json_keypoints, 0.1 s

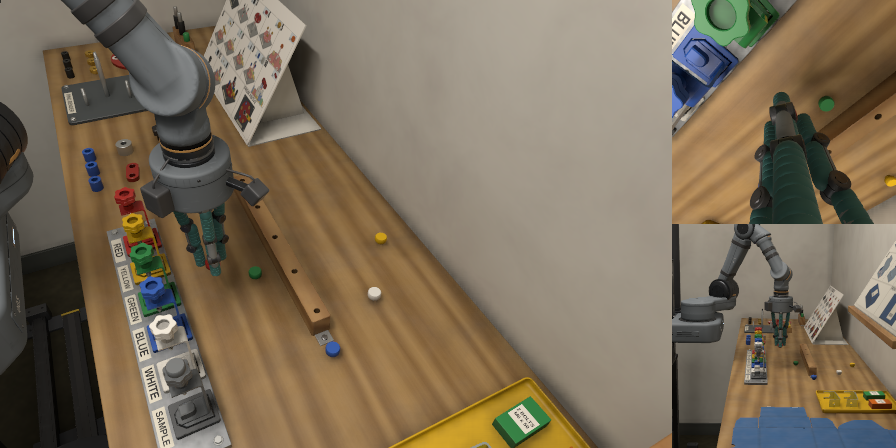R 405 2 105, 1 -1 -100, 5 100 -1, 21. Base. Camera 318 -529 672, 36 63 -69, 89 -46 4
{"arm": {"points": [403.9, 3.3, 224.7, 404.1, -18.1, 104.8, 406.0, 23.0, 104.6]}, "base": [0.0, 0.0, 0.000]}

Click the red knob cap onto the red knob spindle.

{"arm": {"points": [385.7, 40.6, 254.7, 387.9, 30.5, 134.7, 384.4, 50.5, 134.7]}}
